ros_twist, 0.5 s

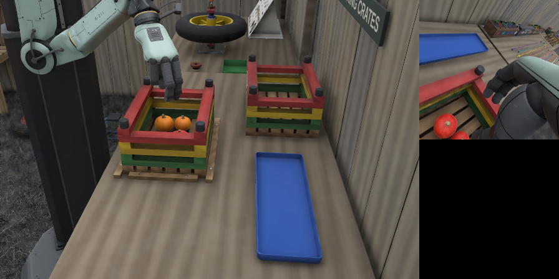R 330 240 1052, 0 1 -100, 100 -3 0, 58, tips 19 17 149, 31 94 150, 9 95 150, -13 49 79. Base. Camera 1262 -60 1483, -78 35 -52, 41 91 0

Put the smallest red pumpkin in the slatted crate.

twist: {linear: {x: 0.008, y: 0.007, z: 0.056}, angular: {x: -0.01, y: 0.00, z: 0.08}}
gripper: {position: 0.058}
thumb: {thumb_x: 0.000, thumb_y: 0.003, thumb_z: 0.000}
index: {index_x: 0.000, index_y: 0.000, index_z: 0.000}
middle: {middle_x: 0.000, middle_y: 0.000, middle_z: 0.000}
ring: {ring_x: 0.000, ring_y: 0.000, ring_z: 0.000}
cmd_vel: {linear: {x: 0.000, y: 0.000}, angular: {z: 0.000}}
